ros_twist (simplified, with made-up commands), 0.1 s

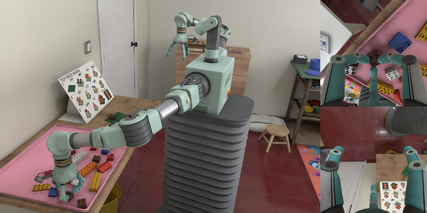R 327 -427 332, 0 0 -100, 35 94 0, 142, tips 0 -82 147, 71 41 147, -71 41 147. L 370 645 24, 0 0 -100, 100 -4 0, 23, tips 0 20 132, 17 -10 132, -17 -10 131. Base. Camera -251 1230 777, 36 -83 -42, -91 -41 3

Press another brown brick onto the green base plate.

right_twist: {linear: {x: 0.000, y: 0.000, z: 0.000}, angular: {x: 0.00, y: 0.00, z: 0.00}}
right_gripper: {position: 0.142}
right_thumb: {thumb_x: 0.000, thumb_y: 0.000, thumb_z: 0.000}
right_index: {index_x: 0.000, index_y: 0.000, index_z: 0.000}
right_middle: {middle_x: 0.000, middle_y: 0.000, middle_z: 0.000}
left_twist: {linear: {x: 0.017, y: -0.055, z: 0.061}, angular: {x: 0.00, y: 0.00, z: 0.00}}
left_gripper: {position: 0.008}
left_thumb: {thumb_x: 0.000, thumb_y: 0.000, thumb_z: 0.000}
left_index: {index_x: 0.000, index_y: 0.000, index_z: 0.000}
left_middle: {middle_x: 0.000, middle_y: 0.000, middle_z: 0.000}
cmd_vel: {linear: {x: 0.000, y: 0.000}, angular: {z: 0.00}}
